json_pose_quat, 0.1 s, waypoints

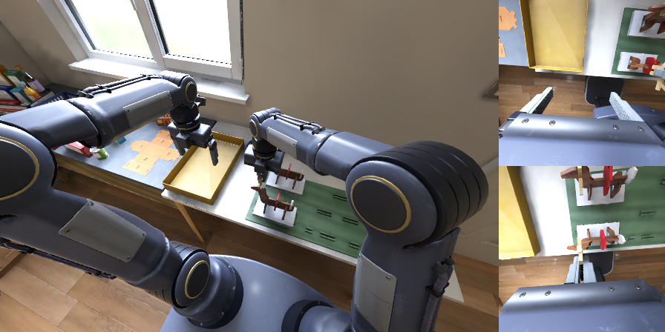R 403 117 240, 0 0 -100, 1 -100 0, 5. L 358 321 315, 0 0 -100, 0 -100 0, 110. Base. Camera 44 29 747, 60 22 -77, 35 -94 0
{"right": {"position": [0.403, 0.117, 0.240], "rotation": [0.001, 1.000, 0.007, -0.001], "gripper": 0.005}, "left": {"position": [0.358, 0.321, 0.315], "rotation": [0.001, 1.000, 0.000, -0.001], "gripper": 0.110}, "base": [0.000, 0.000, 0.000]}

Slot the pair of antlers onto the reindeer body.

{"right": {"position": [0.403, 0.117, 0.224], "rotation": [0.001, 1.000, 0.015, -0.001], "gripper": 0.000}, "left": {"rotation": [0.000, 1.000, 0.000, 0.000]}, "base": [0.001, 0.001, 0.000]}
